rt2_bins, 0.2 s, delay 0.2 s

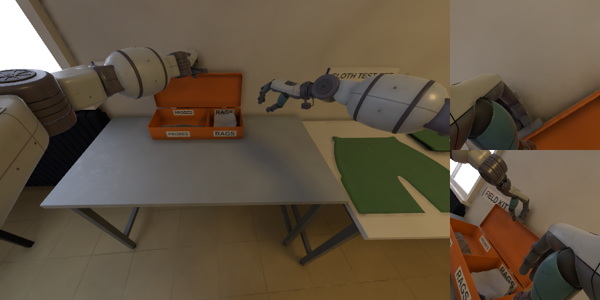R 867 -186 1071, 36 36 -86, 61 61 51, 30, tips 21 33 154, 30 83 155, 6 83 155. L 1109 162 1130, 62 1 -79, -79 0 -62, 27, tips 21 -35 153, 30 -81 155, 5 -84 156. Base. Head 0 45. Camera 196 -1 1447, 71 0 -71, 0 -100 0

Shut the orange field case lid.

0 128 128 128 128 128 128 192 128 128 128 128 128 128 128 128 128 125 128 128 128 128 128 206 128 128 128 128 128 128 128 128 128 128 128 128 128 128
